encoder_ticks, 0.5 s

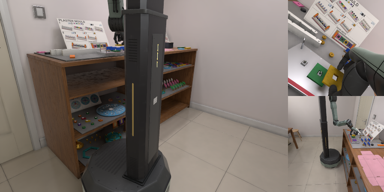R joints 73 10 101 30 -88 -50, 330 -439 961, 1 1 -100, 95 -31 0, 31, tips 21 22 132, 21 91 133, 8 54 76, -14 52 68. Torso joints 785. Base. Camera -483 756 1045, 41 -84 -35, -89 -45 2
2883,2160,3194,2391,1045,1482,31,21,22,132,21,91,133,8,54,76,-14,52,68,785,0,0,2048

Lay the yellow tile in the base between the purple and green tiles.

2893,2184,3144,2391,1075,1465,16,21,33,129,23,80,130,8,54,76,-14,52,68,785,0,0,2048
